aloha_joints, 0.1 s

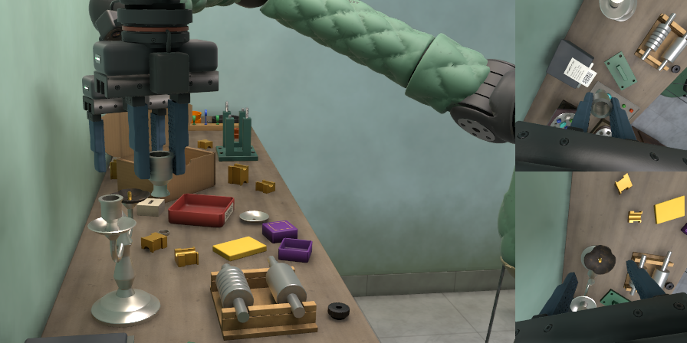R joints -51 132 55 101 114 -82 131, 779 -309 210, 0 0 -100, -100 -4 0, 76. L joints 128 13 -122 81 -50 78 140, 838 -44 274, 0 0 -100, -100 4 0, 26. Torso joints 507. Base. Camera 1060 518 436, -50 -83 -27, -86 51 2
[2.231, 0.231, -2.130, 1.413, -0.865, 1.359, 2.450, 0.24, -0.892, 2.306, 0.964, 1.761, 1.983, -1.425, 2.293, 0.69, 0.507, 0.000, 0.000, 0.000]

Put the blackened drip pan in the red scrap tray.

[2.230, 0.230, -2.130, 1.411, -0.865, 1.360, 2.449, 0.20, -0.923, 2.301, 0.954, 1.771, 1.959, -1.392, 2.299, 0.66, 0.508, 0.000, 0.000, 0.000]
